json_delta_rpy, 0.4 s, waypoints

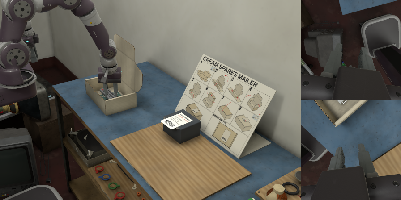R 437 -189 911, 9 14 -99, 83 -56 0, 30. L 287 298 941, 11 -7 -99, -46 -89 1, 36. Base. Camera -247 -1388 1673, 52 69 -50, 80 -60 1

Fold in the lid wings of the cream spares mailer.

{"right": {"position": {"x": 0.3, "y": -0.1, "z": -0.2}}, "left": {"position": {"x": 0.2, "y": -0.1, "z": 0.0}, "rotation": {"roll": 0.1, "pitch": -0.1, "yaw": 0.0}}, "base": {"forward": 6.1, "left": 39.6, "turn_left": -6.6}}
